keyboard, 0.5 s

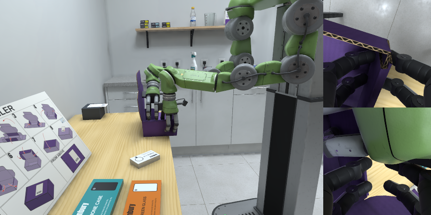R -53 302 967, -2 74 -67, 1 -67 -74, 15, tips 19 -13 145, 18 17 147, -18 16 146, -18 -15 146. L 24 371 973, -2 100 7, 30 7 -95, 10, tips 18 17 145, 18 -9 141, -18 -20 145, -18 6 140. Base. Camera 404, -1 26 97, 100 4 0

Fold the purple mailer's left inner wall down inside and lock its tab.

R> d3 f17 w4 z7 thumb 0 -5 2 ring 0 -3 2 L> x10
